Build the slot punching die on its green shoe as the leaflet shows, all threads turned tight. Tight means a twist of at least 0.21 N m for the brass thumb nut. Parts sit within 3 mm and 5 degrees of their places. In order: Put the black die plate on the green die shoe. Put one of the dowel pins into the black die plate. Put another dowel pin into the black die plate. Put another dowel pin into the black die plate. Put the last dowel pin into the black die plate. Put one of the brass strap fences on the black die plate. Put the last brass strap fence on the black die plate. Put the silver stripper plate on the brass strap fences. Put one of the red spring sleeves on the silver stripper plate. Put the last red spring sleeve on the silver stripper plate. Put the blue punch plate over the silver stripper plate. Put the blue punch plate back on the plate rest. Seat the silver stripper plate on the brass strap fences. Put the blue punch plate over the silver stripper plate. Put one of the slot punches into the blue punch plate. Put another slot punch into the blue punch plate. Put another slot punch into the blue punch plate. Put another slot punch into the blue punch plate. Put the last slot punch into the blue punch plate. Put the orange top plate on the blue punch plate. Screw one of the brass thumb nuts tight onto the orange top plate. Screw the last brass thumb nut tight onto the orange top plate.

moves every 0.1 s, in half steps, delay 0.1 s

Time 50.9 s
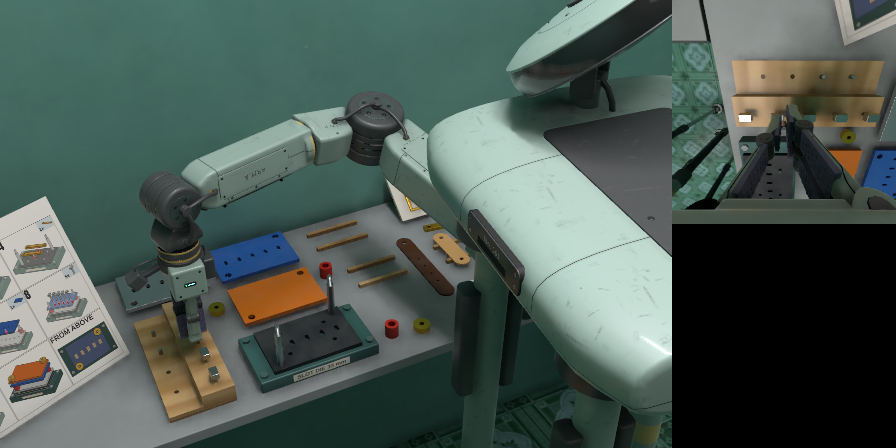C535 R440728505499600500461500592005e517670560

R622488519
R626496518
R624508519
R617522517
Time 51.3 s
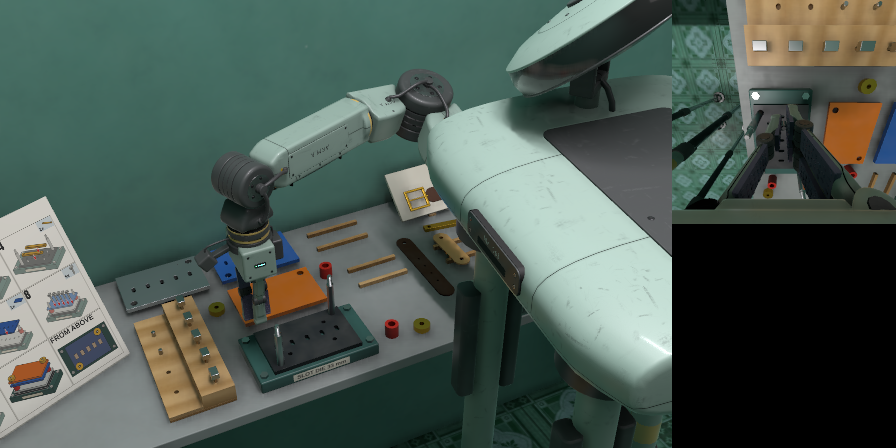C535 R466726509499600500461500592005e538667569

R606540516
R586552512
R551554507e539534517
R522548503e514530510
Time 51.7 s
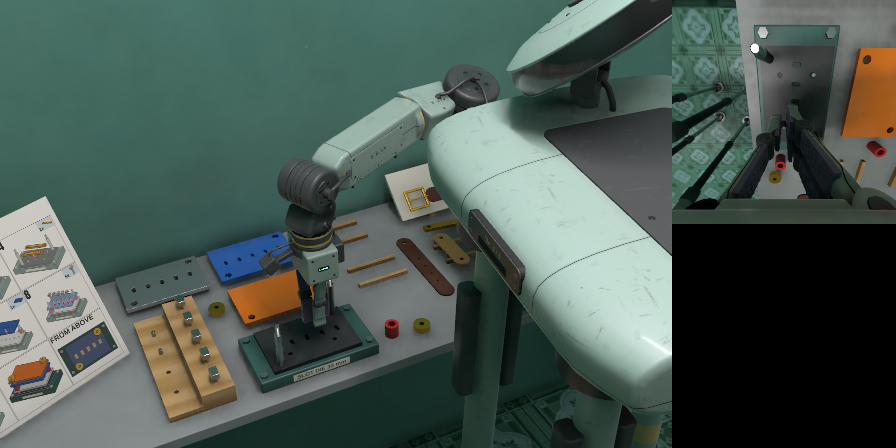C535 R487734512500600500461500592005e553673575

R504526501499498498500
R502508499
R500500500500500500500
hold
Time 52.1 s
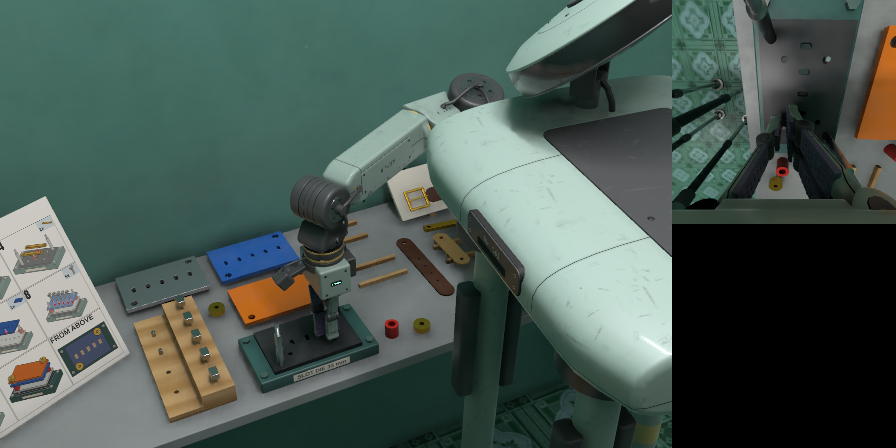C535 R488739512500600499460501592005e553674575

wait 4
R502502499
R502504499
R500506500
R500506500
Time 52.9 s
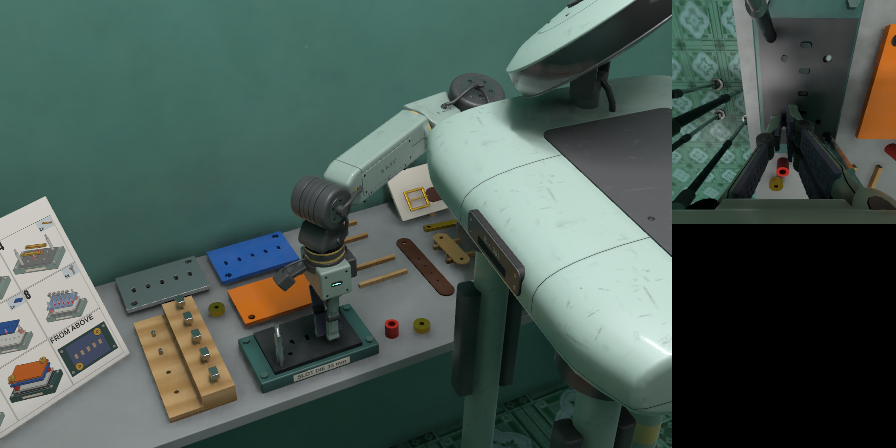C535 R488740512500600499461501592005e553675575

R500506500
R500504500
R500506500
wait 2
R500512500
R500518500
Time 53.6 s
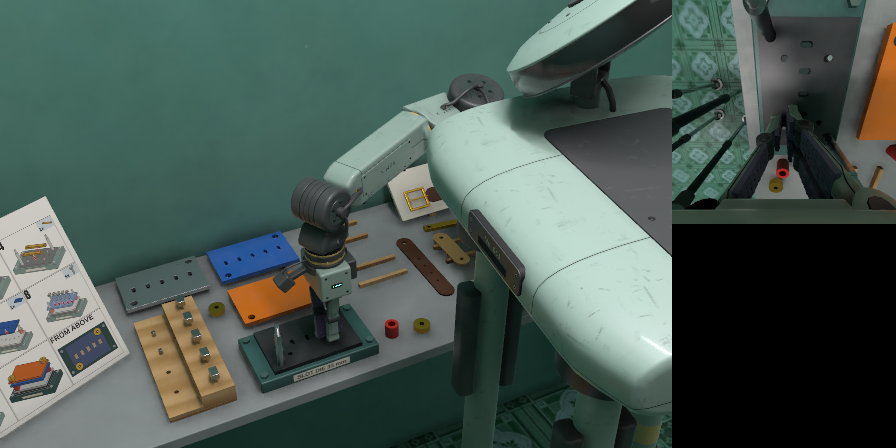C535 R488740512500600499461501592005e553675575

R500520500
R500522500
R500522500
hold
